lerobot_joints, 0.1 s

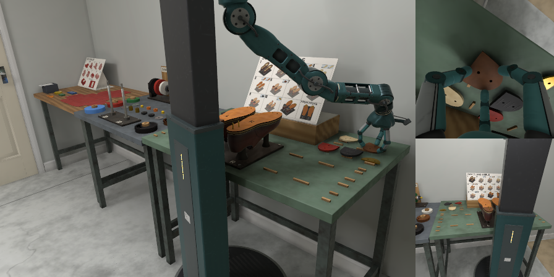R joints 30 42 41 36 -61 129, 587 -209 25, -2 14 -99, -98 -21 -1, 57, tips 0 -36 152, 32 19 152, -32 19 152. Torso joints 731. Base. Camera -571 -951 553, 44 83 -35, 87 -49 -6
{"j1.pos": 30.0, "j2.pos": 42.4, "j3.pos": 41.1, "j4.pos": 36.4, "j5.pos": -60.7, "j6.pos": 128.9, "grip.pos": 39, "thumb_x.pos": 0.0, "thumb_y.pos": -36.3, "thumb_z.pos": 151.6, "index_x.pos": 32.3, "index_y.pos": 18.7, "index_z.pos": 151.7, "middle_x.pos": -32.3, "middle_y.pos": 18.7, "middle_z.pos": 151.7, "t1.pos": 731.0, "forward.pos": 0.0, "left.pos": 0.0, "turn_left.pos": 0.0}

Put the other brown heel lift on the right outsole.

{"j1.pos": 30.0, "j2.pos": 42.5, "j3.pos": 40.7, "j4.pos": 36.5, "j5.pos": -60.5, "j6.pos": 128.7, "grip.pos": 28, "thumb_x.pos": 0.0, "thumb_y.pos": -27.7, "thumb_z.pos": 149.7, "index_x.pos": 21.2, "index_y.pos": 12.1, "index_z.pos": 148.6, "middle_x.pos": -20.8, "middle_y.pos": 12.1, "middle_z.pos": 148.7, "t1.pos": 730.8, "forward.pos": -0.1, "left.pos": 0.0, "turn_left.pos": 0.0}
